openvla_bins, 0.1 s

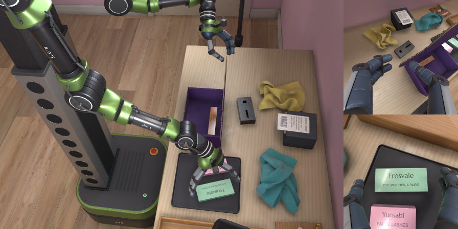R 152 253 1214, 17 90 39, -96 23 -12, 126, tips 0 -87 138, 12 86 139, -12 86 139. L 211 -236 1352, 53 81 25, -68 59 -44, 36, tips 0 27 145, 12 -26 147, -12 -26 147. Base. Camera 1175, -9 -59 -80

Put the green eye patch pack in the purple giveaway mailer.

128 131 131 128 128 128 255 128 133 129 128 124 129 128 124 129 128 128 128 128 128 128 73 128 128 128 128 128 128 128 128 128 128 128 128
